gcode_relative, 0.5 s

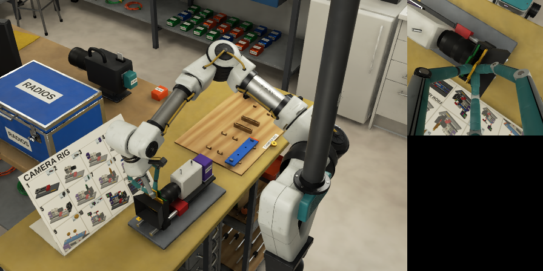R 458 61 184, -3 -28 -96, 6 96 -28, 2, tips 0 -10 200, 6 3 199, -5 3 199. Base. Camera -286 839 1300, 44 -63 -64, -82 -58 1

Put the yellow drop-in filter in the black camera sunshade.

G91 G1 X-0.2 Y0.2 Z-8.2 A-1.6 B0.0 C0.4 S0.4
M100 (index) -4.8 1.7 -1.8
M100 (middle) 3.1 3.1 -0.6
